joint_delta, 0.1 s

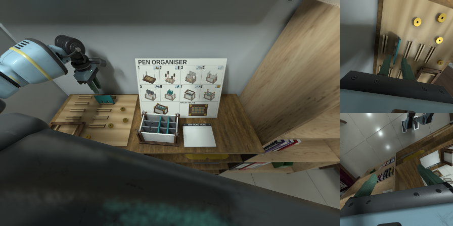R joints 18 120 29 130 -50 90 -132, 290 -320 359, 0 0 -100, 0 100 0, 110. L joints 90 67 -71 82 -97 92 -61, 494 505 127, -1 0 -100, -96 -27 1, 28. Torso joints 471. Base. Head 15 53. Camera 141 19 542, 58 15 -80, 26 -97 0

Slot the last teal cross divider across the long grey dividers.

R499501500500500500500500 L494499498498498492499500 B500500500
